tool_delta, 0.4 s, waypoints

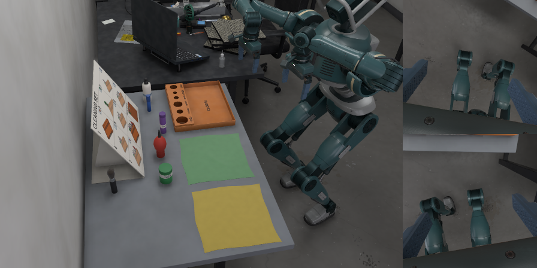R 222 938 1522, 0 100 0, -44 0 90, 110. L 365 860 1231, 0 100 0, -44 0 90, 110. Base. Camera 1107, 1 67 75, 100 -2 0

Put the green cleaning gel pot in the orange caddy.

R500500500500500500500 L500500500500500500500 B530530488
